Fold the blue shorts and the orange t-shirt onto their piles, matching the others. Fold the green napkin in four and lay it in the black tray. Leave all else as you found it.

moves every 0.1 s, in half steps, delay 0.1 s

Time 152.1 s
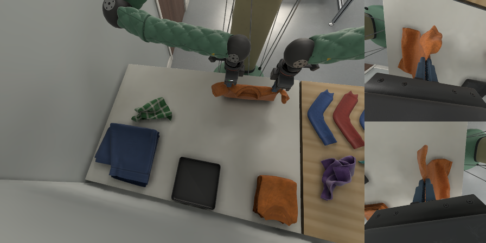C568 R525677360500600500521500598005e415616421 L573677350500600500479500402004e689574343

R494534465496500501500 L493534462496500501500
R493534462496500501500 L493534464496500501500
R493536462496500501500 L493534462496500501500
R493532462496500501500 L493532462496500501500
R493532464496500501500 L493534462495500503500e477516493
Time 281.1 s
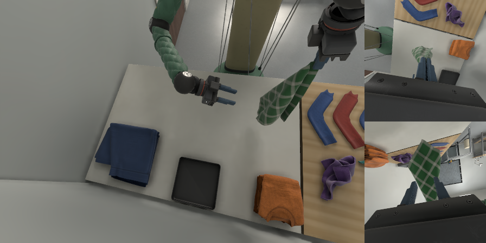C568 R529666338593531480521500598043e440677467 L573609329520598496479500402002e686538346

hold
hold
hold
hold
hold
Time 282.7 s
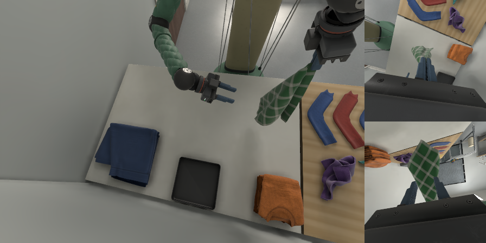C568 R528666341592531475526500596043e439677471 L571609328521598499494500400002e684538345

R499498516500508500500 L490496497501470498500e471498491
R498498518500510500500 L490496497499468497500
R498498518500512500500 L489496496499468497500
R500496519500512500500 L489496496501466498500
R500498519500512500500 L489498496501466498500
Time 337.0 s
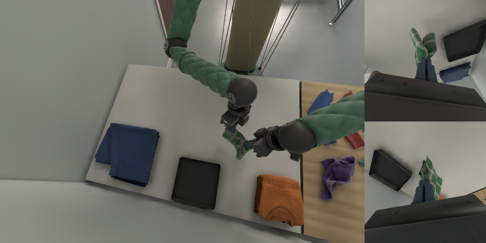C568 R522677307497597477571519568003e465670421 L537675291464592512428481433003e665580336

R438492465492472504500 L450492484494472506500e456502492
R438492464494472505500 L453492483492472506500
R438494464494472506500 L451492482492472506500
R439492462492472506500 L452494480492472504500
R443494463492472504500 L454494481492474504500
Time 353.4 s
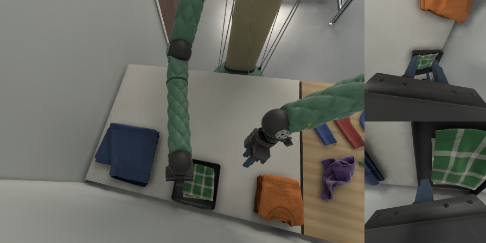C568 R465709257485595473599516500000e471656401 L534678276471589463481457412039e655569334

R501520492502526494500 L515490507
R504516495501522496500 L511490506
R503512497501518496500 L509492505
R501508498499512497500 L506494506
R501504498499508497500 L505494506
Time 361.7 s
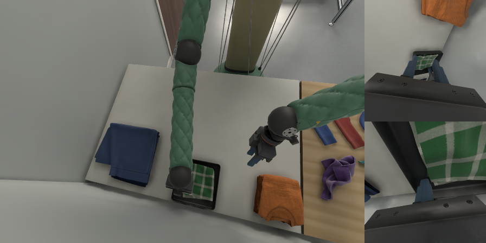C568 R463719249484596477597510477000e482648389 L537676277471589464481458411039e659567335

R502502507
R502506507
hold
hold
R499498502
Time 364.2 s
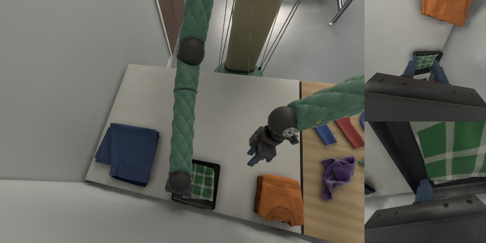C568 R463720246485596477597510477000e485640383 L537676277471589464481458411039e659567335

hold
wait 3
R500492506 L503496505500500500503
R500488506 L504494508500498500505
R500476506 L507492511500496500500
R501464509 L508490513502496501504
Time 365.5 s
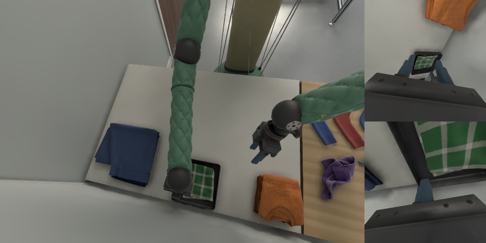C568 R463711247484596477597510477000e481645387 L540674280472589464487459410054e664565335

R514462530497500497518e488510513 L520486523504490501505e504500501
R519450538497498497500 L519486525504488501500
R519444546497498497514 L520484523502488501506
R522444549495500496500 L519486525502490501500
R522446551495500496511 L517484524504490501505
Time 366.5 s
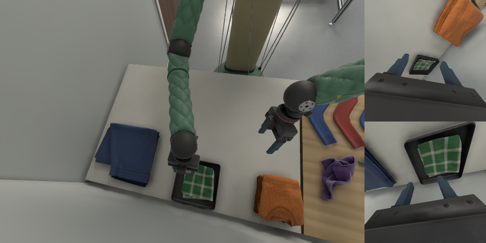C568 R473687268489595470597504478062e470663409 L551668292477590464507465407081e675562338

R520460561499500497508 L520486523504488501505
R520462561 L520484523504490501500
R522462564501498498508 L520486523504490501506
R524464564501498498500 L517486524504490501500
R521464565499500497508 L520486523504488501505
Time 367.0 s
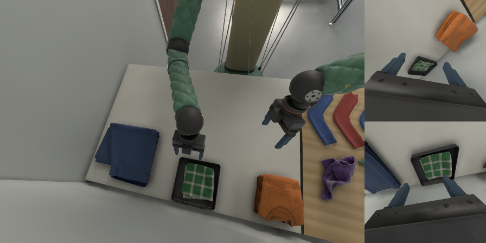C568 R479677284490595469598503478086e467670418 L556665297480591464517467407097e680560340

R521468567 L518484523502488501500
R521468567498500499508 L517486524502490501504
R520472569499498497500 L516488522502492501500
R520474569499498497506 L515490519504492501503e506498502
R517478564 L512490514502492501500
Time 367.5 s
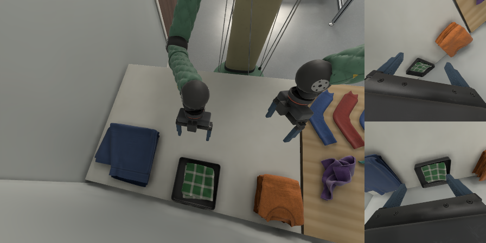C568 R485669301492594467598501479102e465676429 L561661303482592465526470408106e685559342

R514482555 L508492513502494501500
R510486541 L507494511502496501500
R507492530501500498500e496502507 L506494508
R505494516 L503496505500498500500
hold
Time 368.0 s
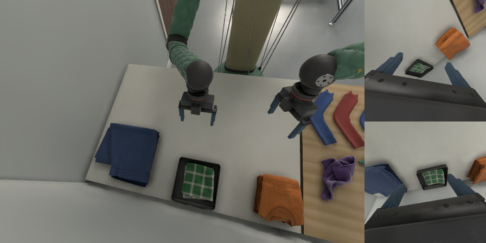C568 R489665314493594467598500479108e464679436 L564660306483592466531472409109e688558343

hold
hold
R499498502 L501496503
hold
R499498502
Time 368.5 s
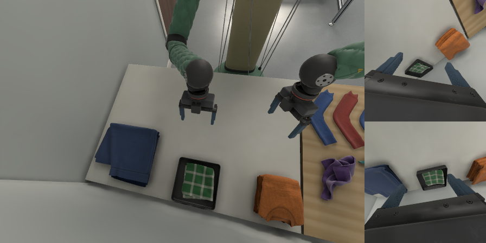C568 R489665314493594467598500479108e463679436 L564660306483592465531472409109e688558343

hold
hold
R499498502
hold
hold
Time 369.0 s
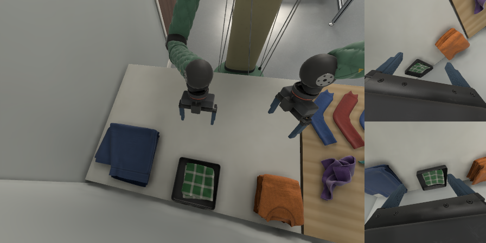C568 R489665314493594467598500479108e463679436 L564660306483592465531472409109e688558343

hold
hold
hold
hold
hold
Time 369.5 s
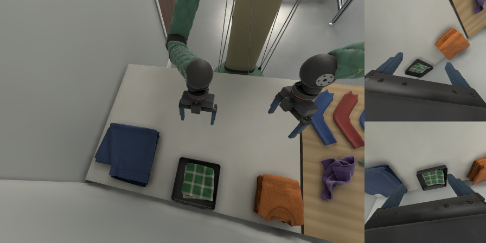C568 R489665314493594467598500479108e463679436 L564660306483592465531472409109e688558343

done
